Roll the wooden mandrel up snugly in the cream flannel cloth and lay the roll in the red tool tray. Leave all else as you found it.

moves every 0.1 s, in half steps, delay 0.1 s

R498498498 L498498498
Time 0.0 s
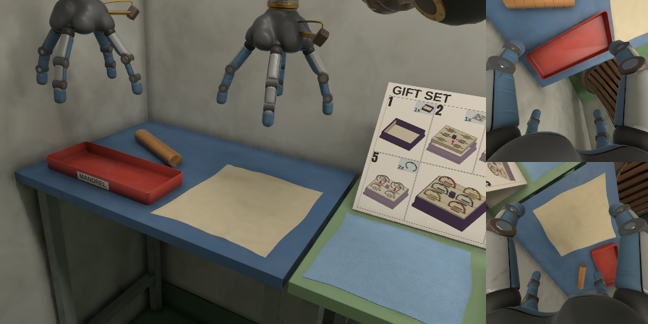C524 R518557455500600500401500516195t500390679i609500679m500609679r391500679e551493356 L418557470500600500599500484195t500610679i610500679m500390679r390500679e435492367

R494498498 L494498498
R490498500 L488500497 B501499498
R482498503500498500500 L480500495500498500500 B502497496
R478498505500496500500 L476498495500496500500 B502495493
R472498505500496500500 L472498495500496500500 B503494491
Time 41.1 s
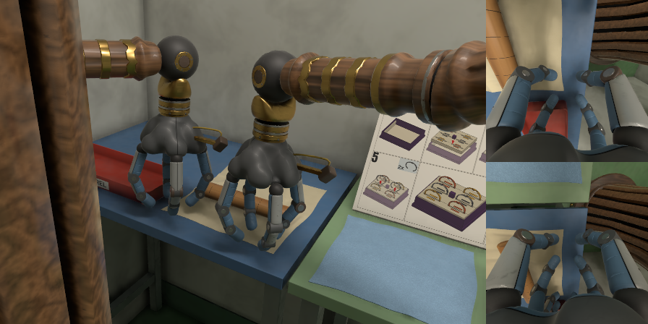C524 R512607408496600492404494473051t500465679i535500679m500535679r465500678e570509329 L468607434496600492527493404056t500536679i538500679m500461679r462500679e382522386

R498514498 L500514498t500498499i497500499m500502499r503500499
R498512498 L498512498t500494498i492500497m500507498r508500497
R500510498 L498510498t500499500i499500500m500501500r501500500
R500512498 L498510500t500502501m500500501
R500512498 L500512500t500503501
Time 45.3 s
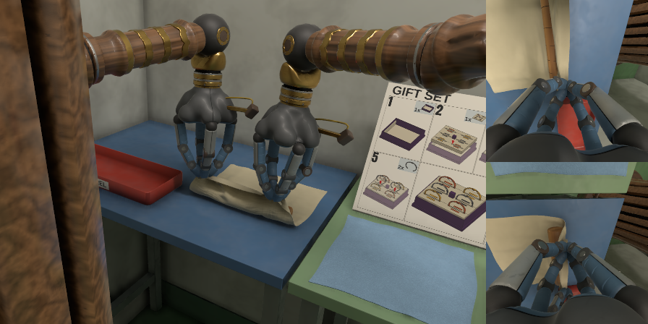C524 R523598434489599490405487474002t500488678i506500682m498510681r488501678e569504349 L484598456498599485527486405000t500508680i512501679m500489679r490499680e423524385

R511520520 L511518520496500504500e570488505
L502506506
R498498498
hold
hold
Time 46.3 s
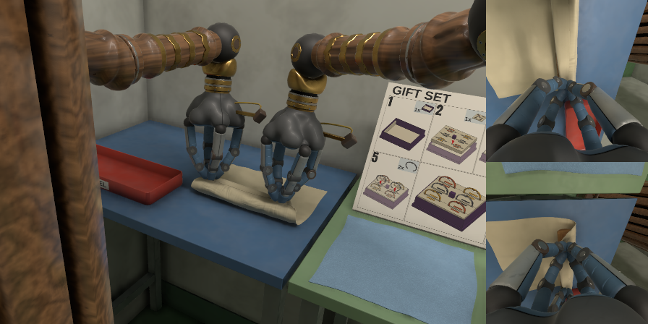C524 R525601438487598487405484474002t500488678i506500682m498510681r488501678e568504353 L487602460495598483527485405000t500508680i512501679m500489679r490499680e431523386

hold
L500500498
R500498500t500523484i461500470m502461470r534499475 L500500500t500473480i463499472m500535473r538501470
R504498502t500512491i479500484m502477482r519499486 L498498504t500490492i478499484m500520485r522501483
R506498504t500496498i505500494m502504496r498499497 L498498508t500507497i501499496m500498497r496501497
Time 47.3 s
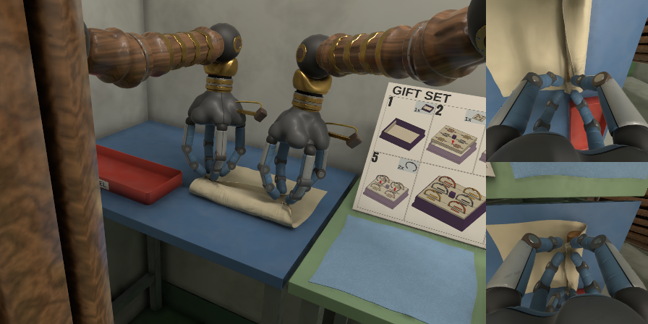C524 R529602441487598487405484474031t500474679i525500679m500525679r475500679e569502356 L487602464495598482527484405031t500525679i525500679m500475679r475500679e438521388

R517514519t500501500 L507512526t500499500i499500500m500501500r501500500
R515524517 L505522524
R511524512 L503524516
R504512504 L500512506
L498502500
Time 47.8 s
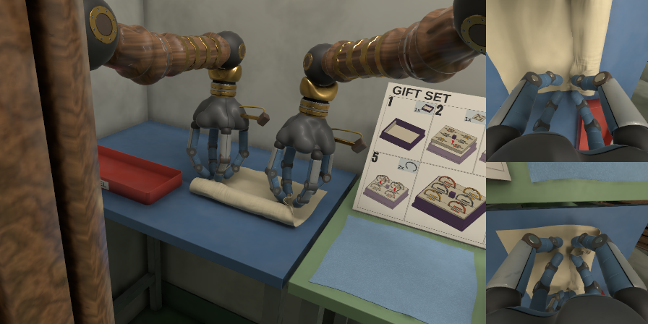C524 R533607446487598487405484474030t500475679i525500679m500525679r475500679e567501360 L489608470495598482527484405030t500525679i525500679m500475679r475500679e444519392

hold
hold
hold
hold
L498498498
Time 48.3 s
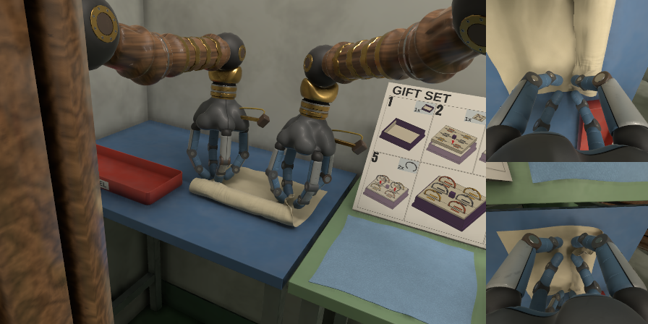C524 R533607446487598487405484474030t500475679i525500679m500525679r475500679e567501360 L489608470496598483527485405030t500525679i525500679m500475679r475500679e444519392

hold
L496498498
hold
hold
R515470487506500496500t500498500i501500500m500501500r499500500 L504468494508500496500t500502500i501500500m500499500r498500500
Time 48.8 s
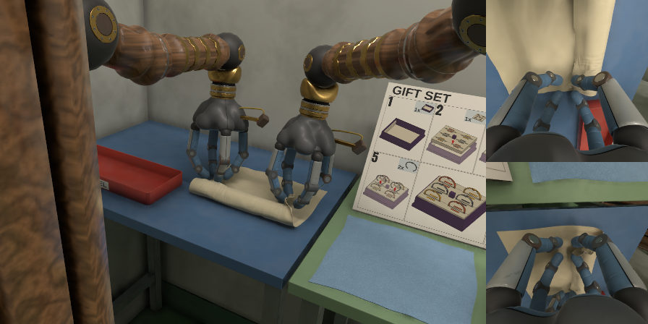C524 R533607446487598487405484474030t500475679i525500679m500525679r475500679e567501360 L489607470496598483527485405030t500525679i525500679m500475679r475500679e444519392

R533442472510500494500t500493500i507500500m500507500r493500500 L511442485516500491500t500507500i507500500m500493500r493500500
R536436450512500493500t500490500i510500500m500510500r491500500e567482433 L526450459516500493500t500512500i512500500m500488500r488500500
R527450427510500494500i508500500m500508500e577470432 L537474434512500497500t500516500i516500500m500484500r484500500
R522466407506500494500e562480419 L547490422510498500500t500517500i518500500m500482500r482500500
R513480395502500496500e540494408 L550500418508498500500t500517500i519500500m500481500r481500500
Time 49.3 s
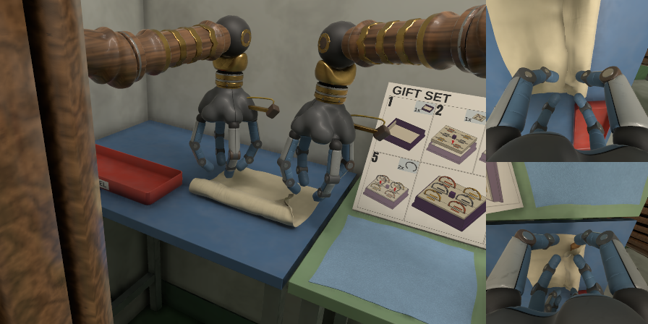C524 R541594431494600497404493473049t500465679i534500679m500534679r466500679e583498339 L497598459499600496527496404064t500543679i541500679m500459679r459500679e428523384

R507486392500500496500 L545502426506500498500t500517500i519500500m500481500r481500500
R505486390500500496500 L533500438506500498500t500516500i518500500m500482500r482500500
R503486390500500496500 L516500463
R505486392500500494500 L503500488
R504488406500500496500 L500498498
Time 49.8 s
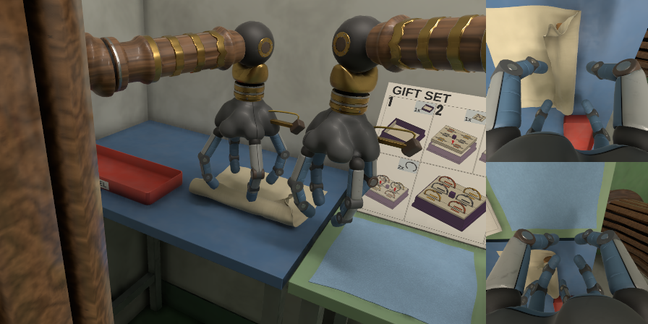C524 R543590402498600500404498473050t500465679i535500679m500535679r466500679e591494313 L505598446500600500528501404108t500564679i564500679m500436679r436500679e422524382

R505490424500500498500 Lt500501500
R502494454
R499498482
hold
hold
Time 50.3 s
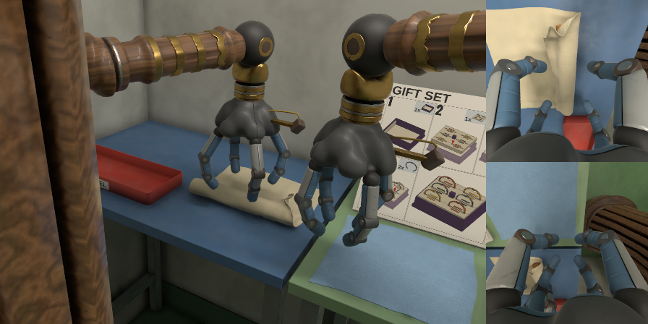C524 R544589391499600500404499473050t500465679i535500679m500535679r466500679e593490304 L505598446500600500527500404110t500565679i564500679m500435679r435500679e422524382

L498528502
R498498498500500498500 L500556504500502500500
L500560504
L500546506
L505524514
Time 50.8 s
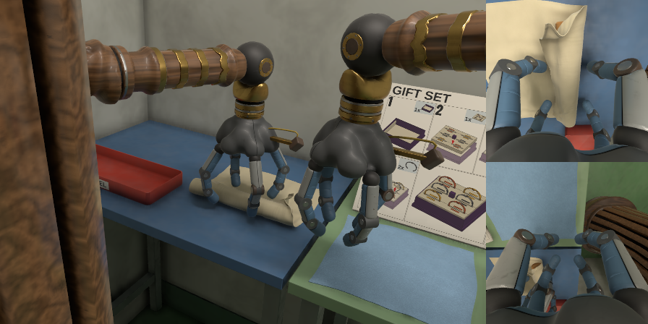C524 R544589391500600500404500473050t500465679i535500679m500535679r466500679e593490304 L506610447499600499527500404110t500565679i564500679m500435679r435500679e426524382

R496498500 L511504524
L513486527
L513474525
L511470526e540490498
L513472527
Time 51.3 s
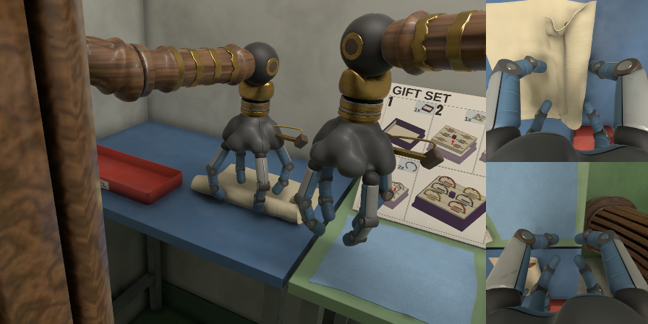C524 R544589391500600500404500473050t500465679i535500679m500535679r466500679e593491305 L510607454500600500527500404110t500565679i564500679m500435679r435500679e435522382

L517478531
L518482535
L518486537
L518488539
L520490537
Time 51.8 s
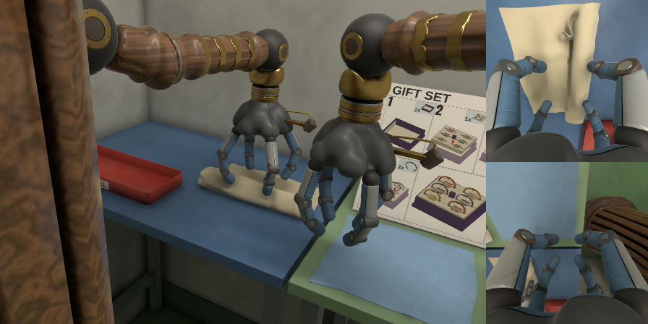C524 R544589391500600500404500473050t500465679i535500679m500535679r466500679e593491305 L515603464500600499527499404110t500565679i564500679m500435679r435500679e448518385

L518490535
L511482524
L502474506
L487476481
L476486461
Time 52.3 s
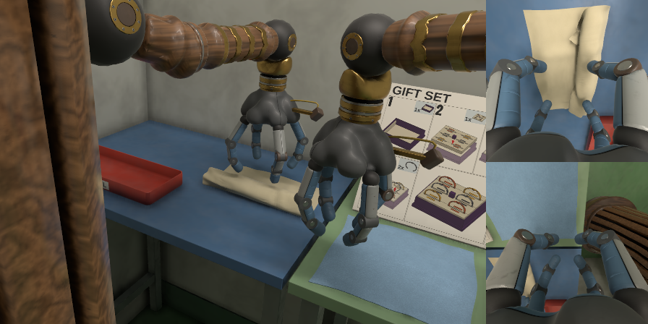C524 R544589392500600500404500473050t500465679i535500679m500535679r466500679e593490305 L518598468500600500527500404110t500565679i565500679m500435679r435500679e452516387

L474498459
L481504469
L487506483
L496502494
hold
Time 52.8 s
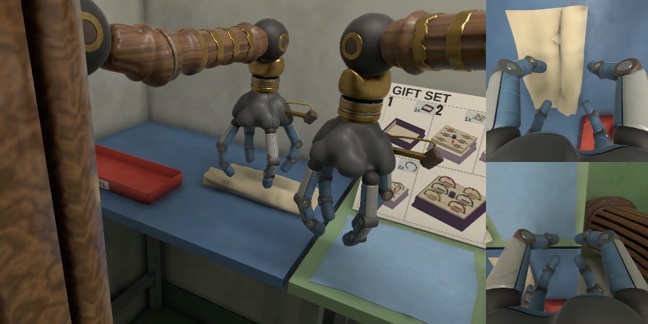C524 R544589391500600500404500473050t500465679i535500679m500535679r466500679e593490305 L514598461500600500527500404110t500565679i565500679m500435679r435500679e444520384

hold
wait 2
L496498498
L496498498
hold
hold
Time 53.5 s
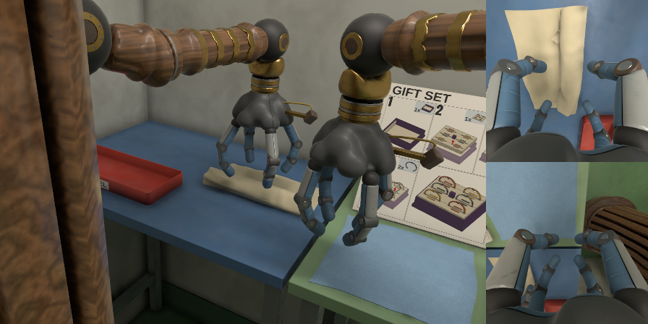C524 R544589391500600500404500473050t500465679i535500679m500535679r466500679e593490305 L513598461500600500527500404110t500565679i565500679m500435679r435500679e444520384

L492504490
L485512483
L489530486
L498544498500498498500
L500550504
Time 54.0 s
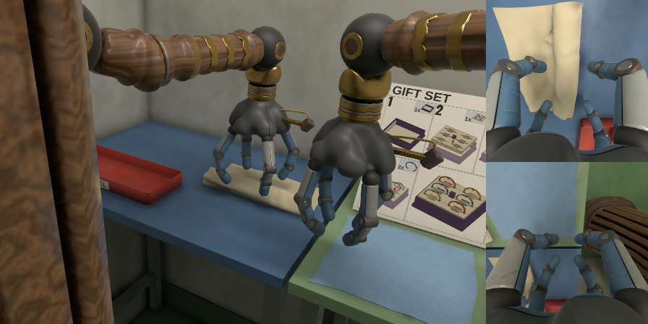C524 R543589391500600500404500473050t500465679i535500679m500535679r466500679e593490305 L512605459500600500527500404110t500565679i565500679m500435679r435500679e441520383

L502544506e524492503
L511524520
L515504531
L516486533
L513474527
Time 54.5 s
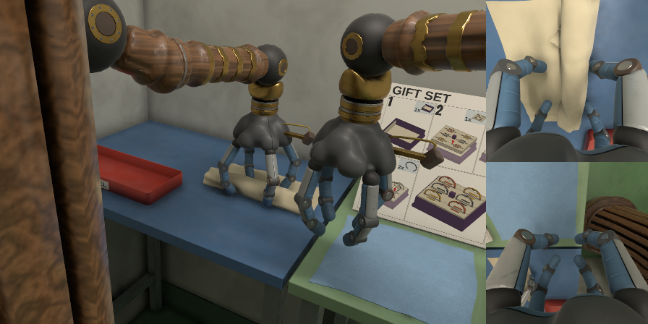C524 R544589391500600500404500473050t500465679i535500679m500535679r466500679e593490305 L515610465500600499527499404110t500565679i565500679m500435679r435500679e450517387

L511470526
L513472529
L515478531
L518482535
L518484537
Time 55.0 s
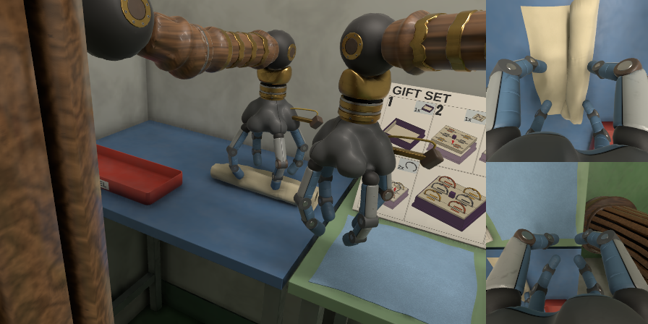C524 R544589391500600500404500473050t500465679i535500679m500535679r466500679e593490305 L520604473500600499527499404110t500565679i565500679m500435679r435500679e458513392

L520488537
L518490537
L516490535
L509482524
L502472506502500500500
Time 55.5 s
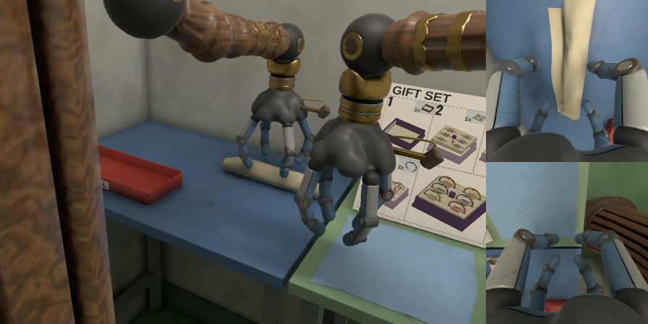C524 R544589392500600500404500473050t500465679i535500679m500535679r466500679e593490305 L525601483500600499527499404110t500565679i565500679m500435679r435500679e466507399

L489476480
L478486461
L474498459
L479504469e483512477
L487506483
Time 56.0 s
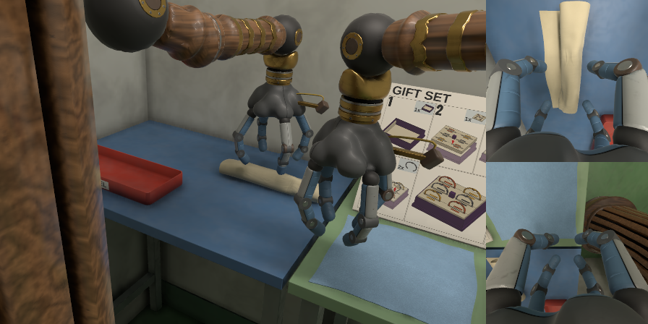C524 R544589391500600500404500473050t500465679i535500679m500535679r466500679e593490305 L521598475500600501527501404110t500565679i565500679m500435679r435500679e460512392

hold
hold
hold
hold
hold
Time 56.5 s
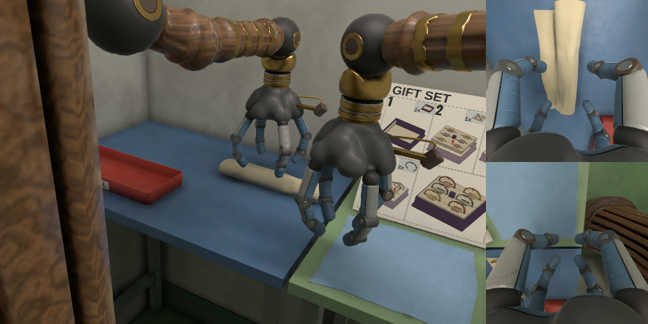C524 R544589392500600500404500473050t500465679i535500679m500535679r466500679e593490305 L521598475500600500527500404110t500565679i565500679m500435679r435500679e459512391

hold
hold
hold
L500528502
L500556504500502500500
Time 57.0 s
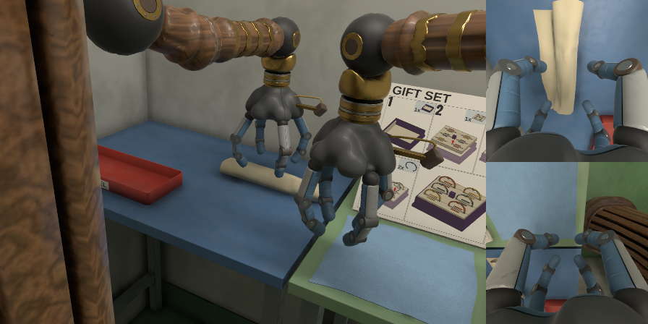C524 R544589391500600500404500473050t500465679i535500679m500535679r466500679e593490305 L521601475500600500527500404110t500565679i565500679m500435679r435500679e460512392

L500558504
L502546506
L507524516
L511502526
L513484527
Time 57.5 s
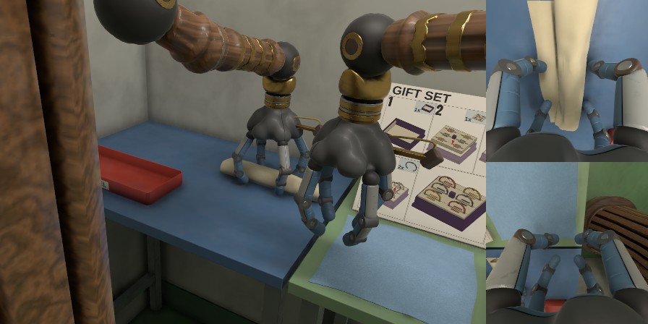C524 R544589391500600500404500473050t500465679i535500679m500535679r466500679e593490305 L523611479500600500527500404110t500565679i565500679m500435679r435500679e464508399

L511474526
L511472526
L513474527
L515476531
L516480535
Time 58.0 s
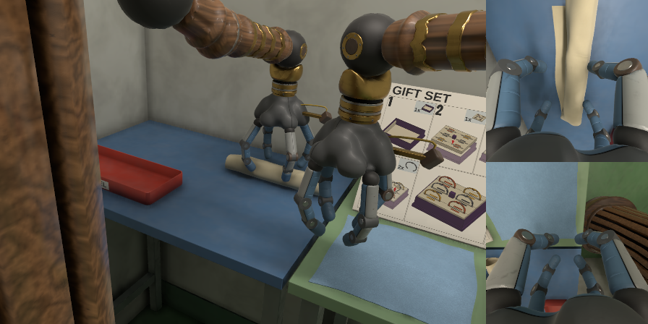C524 R544589391500600500404500473050t500465679i535500679m500535679r466500679e593490305 L528604486500600500526500404110t500565679i565500679m500435679r435500679e469503405

L518484537
L520488537
L520490537
L518490535
L509480524
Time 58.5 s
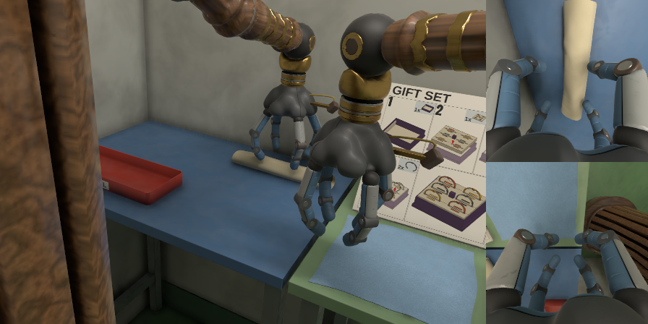C524 R544589392500600500404500473050t500465679i535500679m500535679r466500679e593490305 L534602497500600500527500404110t500565679i565500679m500435679r435500679e475493419

L500472506
L487476481
L478484461
L474496457e488532451
L478504467
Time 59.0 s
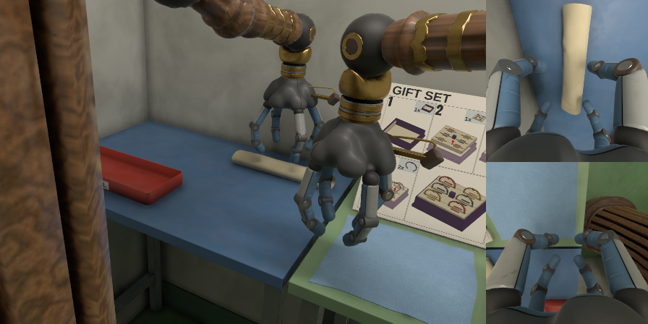C524 R544589391500600500404500473050t500465679i535500679m500535679r466500679e593490304 L531597492500600500527500404110t500565679i565500679m500435679r435500679e473500409

L487506481
hold
hold
hold
hold
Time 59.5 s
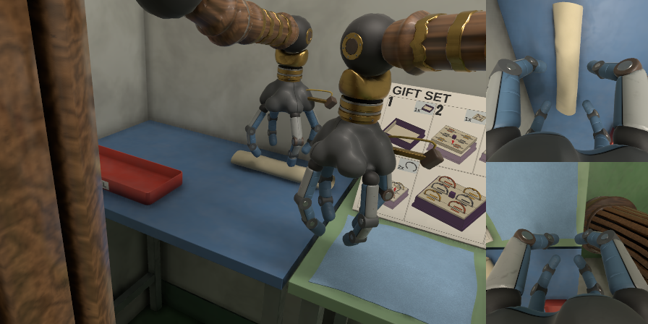C524 R544589392500600500404500473050t500465679i535500679m500535679r466500679e593491305 L530598490500600500527500404110t500565679i565500679m500435679r435500679e472501406

hold
L498524496t500495500i496500500m500504500r504500500
L500550496i495500500m500505500r505500500
L502558498t500499500i499500500m500501500r501500500
L502550498t500495499i493500499m500508499r507500499
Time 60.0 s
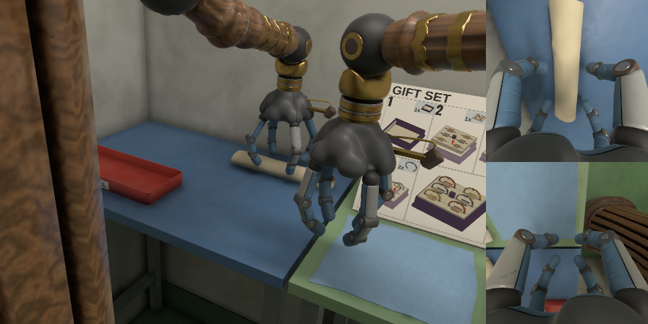C524 R544589391500600500404500473050t500465679i535500679m500535679r466500679e593491305 L530607490500600500527500404103t500561679i561500679m500439679r438500679e472499411

L500530496t500499500i499500500m500502500r502500500
Lt500496499i495500499m500505499r505500499
Lt500501500i501500500m500498500r499500500
hold
Lt500498501i499500501m500502501r501500501
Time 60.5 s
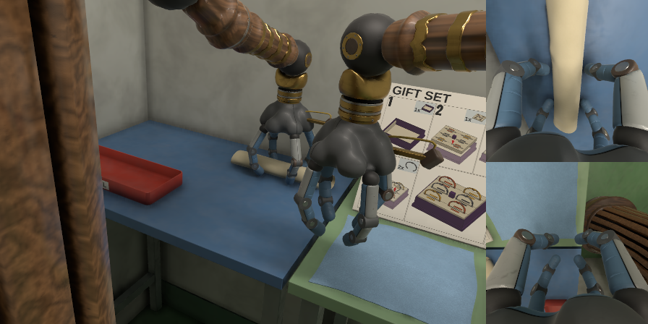C524 R544589391500600500404500473050t500465679i535500679m500535679r466500679e593490304 L531611489500600500527500404098t500559679i558500678m500442678r441500678e472499413

Lt500491500i492500501m500509501r508500501
L496498500t500488500i489500500m500512500r511500500
Lt500487500i488500500m500512500r512500500
Lt500488500i488500500m500513500r512500500
Lt500493500i488500500m500511500r512500500
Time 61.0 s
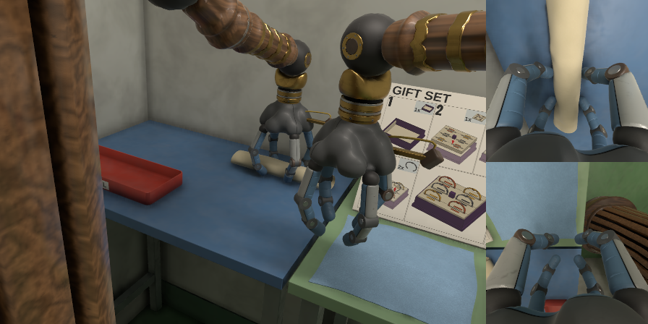C524 R544589391500600500404500473050t500465679i535500679m500535679r466500679e593491305 L530611489500600500527500404068t500543679i545500679m500456679r455500679e472499413

Lt500494500i495500500m500506500r505500500
Li493501499m499505499r506499499
Lt500494498i493501498m499508497r507499498
Lt500491496i487502495m499514495r512499495
L496492498t500488495i482502493m499518493r516499494
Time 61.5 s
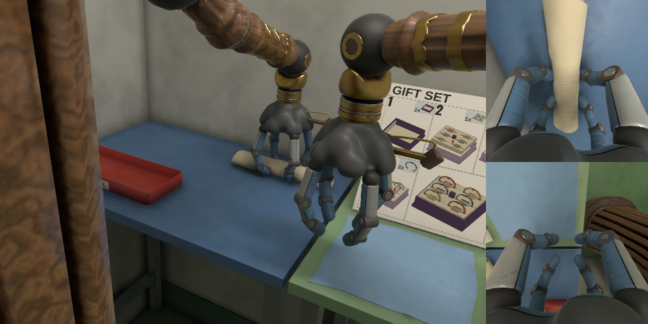C524 R544589391500600500404500473050t500465679i535500679m500535679r466500679e593491305 L530611489500600500527500404060t500539679i542497679m502460679r460502679e472499413

L498464498i483503494
L494432498
L474420495
L448424492
L419454490r511495496e462536460
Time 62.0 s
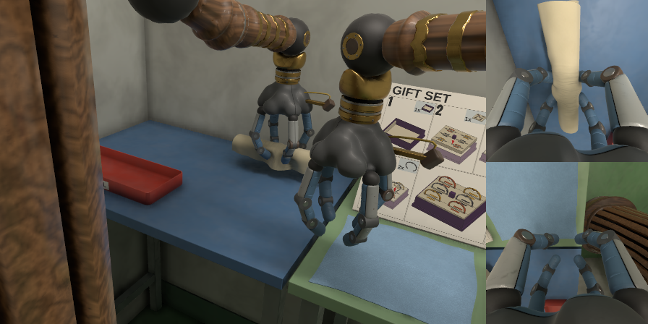C524 R544589391500600500404500473050t500465679i535500679m500535679r466500679e593490304 L525596489500600501526501404055t500538678i539494679m504463678r464505677e468505402

L401484488e450538464
L391502487
L391504487
L393504487
L395502487
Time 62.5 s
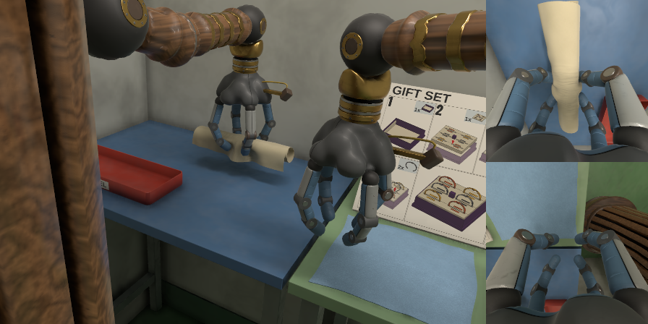C524 R544589392500600500404500473050t500465679i535500679m500535679r466500679e593490305 L498594486500600501526501404055t500537678i539494679m504463678r464505677e449517393

L393502487498498500500
L393502487
L393500489
L393500489
L395502487
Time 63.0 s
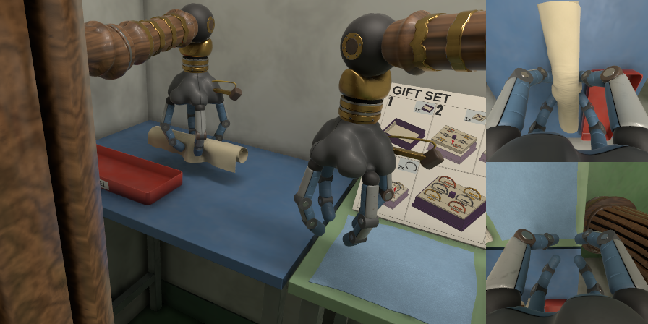C524 R544589391500600500404500473050t500465679i535500679m500535679r466500679e593490304 L469595483500600500527500404055t500537678i539494679m504463678r464505677e425524388

L393502487
L393502487
L393502487
L395502487500498500500e407496490
L399500489
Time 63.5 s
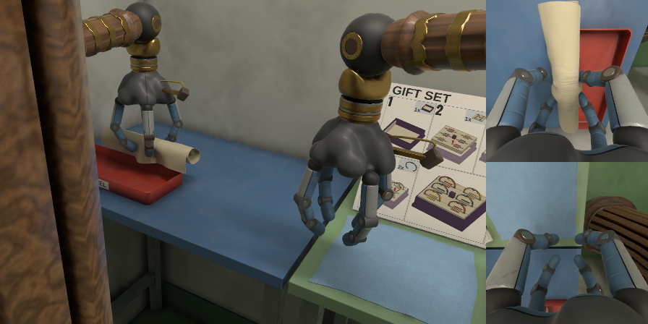C524 R544589391500600500404500473050t500465679i535500679m500535679r466500679e593490305 L441596480500600500528500404055t500537678i539494679m504463678r464505677e398525384

L420500492
L442500493
L472498495
hold
hold
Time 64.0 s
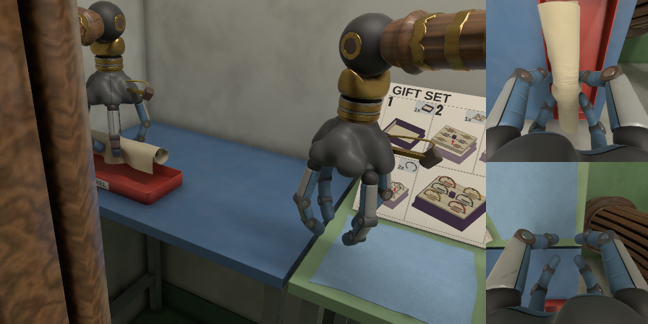C524 R543589392500600500404500473050t500465679i535500679m500535679r466500679e593490305 L428596479500600500528500404054t500537678i539494678m504463678r464505677e388523382

L500498498
hold
hold
hold
L500498498
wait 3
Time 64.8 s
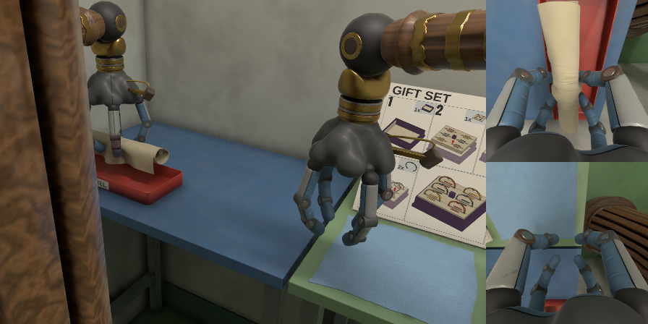C524 R543589392500600500404500473050t500465679i535500679m500535679r466500679e593490305 L428596479500600500528500404054t500537678i539494678m504463678r464505677e388523382

L498528498
L498556496
L496554490e492498500
L491536482
L487526477
